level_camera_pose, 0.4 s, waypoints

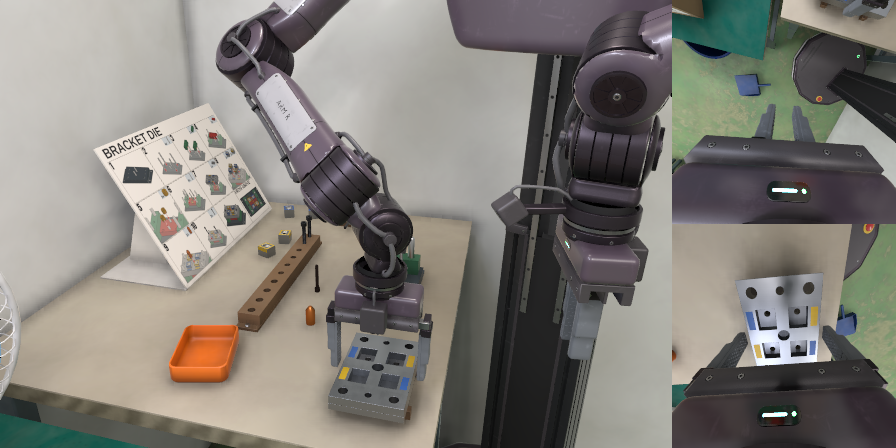R 53 487 644, 0 100 0, 96 0 -27, 110. L 248 346 496, -1 100 0, 14 0 99, 24. Camera 531, 0 39 92, 100 1 0
R513622411500600500596500473110 L562586374499600500514500599024

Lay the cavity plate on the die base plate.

R513626411500600500596500473070
